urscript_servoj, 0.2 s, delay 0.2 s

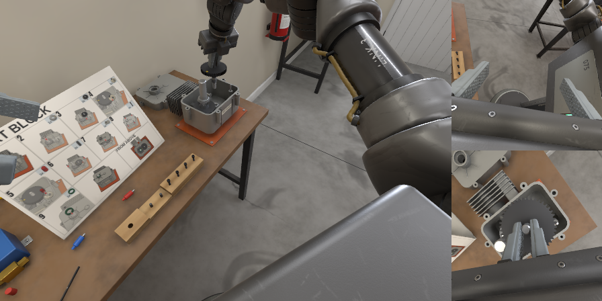R joints 107 21 -122 46 -61 20 -60, 766 -332 236, 36 3 -93, 4 -100 -1, 12. L joints 95 39 -38 132 -65 34 -47, 332 69 480, -13 -81 -56, -96 -3 26, 110. Torso joints 731. Base. Camera 119 -36 622, 57 -30 -77, -47 -88 0
servoj([1.8644, 0.3591, -2.1296, 0.8101, -1.0634, 0.3572, -1.0385]) # right
rq_move(226) # right
servoj([1.6659, 0.6766, -0.6627, 2.3048, -1.1292, 0.5964, -0.8137]) # left
rq_move(0) # left
set_torso([0.731])
set_base([0.000, 0.000, 0.0000])

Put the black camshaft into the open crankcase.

servoj([1.7818, 0.3872, -2.1045, 0.8511, -0.9959, 0.2800, -1.0128]) # right
rq_move(254) # right
servoj([1.6660, 0.6774, -0.6615, 2.3068, -1.1284, 0.5967, -0.8119]) # left
set_base([0.000, 0.000, -0.0005])
